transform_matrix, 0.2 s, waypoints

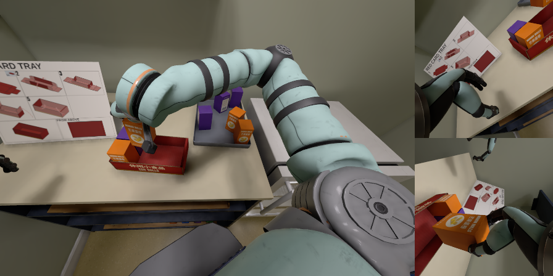R 471 -34 235, 48 -29 -83, 63 77 9, 52, tips 13 8 105, 18 72 106, 3 72 105. L 477 290 162, 0 0 -100, -94 35 0, 49, tips 13 -9 104, 17 -71 105, 3 -70 105. Base. Head -30 43. Camera 136 -41 504, 53 -37 -76, -50 -86 7
right matrix: -0.610 0.628 0.484 0.471 0.564 0.773 -0.292 -0.034 -0.557 0.094 -0.825 0.235; gripper: 0.052; thumb: 0.013 0.008 0.105; index: 0.018 0.072 0.106; middle: 0.003 0.072 0.105
left matrix: -0.347 -0.938 -0.002 0.477 -0.938 0.347 0.000 0.290 0.001 0.002 -1.000 0.162; gripper: 0.049; thumb: 0.013 -0.009 0.104; index: 0.017 -0.071 0.105; middle: 0.003 -0.070 0.105
base: 0.000 0.000 0.000
head: -0.527 0.748

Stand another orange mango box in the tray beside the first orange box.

right matrix: -0.657 0.550 0.515 0.473 0.511 0.828 -0.233 -0.016 -0.554 0.110 -0.825 0.233; gripper: 0.037; thumb: 0.012 0.016 0.105; index: 0.017 0.067 0.105; middle: 0.003 0.069 0.105
left thumb: 0.012 -0.009 0.104; index: 0.017 -0.070 0.105
